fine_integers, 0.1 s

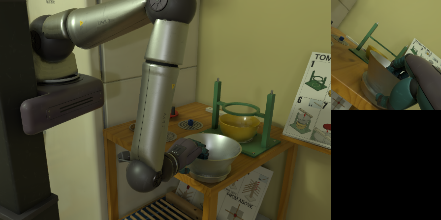R 217 -327 56, 67 -6 -74, 74 -6 67, 30, tips 15 24 124, 21 69 125, 4 70 125, -13 70 121, -27 72 110. Base. Camera -482 -649 483, 82 47 -33, 50 -86 1
21689,-32723,5641,18528,17093,6566,3009,1530,2439,12396,2085,6936,12520,371,6959,12509,-1269,6954,12119,-2724,7172,10955,0,0,0

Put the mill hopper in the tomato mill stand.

21694,-32701,5612,18530,17090,6558,2408,1530,2839,12396,2085,6536,12520,371,6459,12509,-1269,6554,12119,-2724,6672,10955,-9,-12,-2
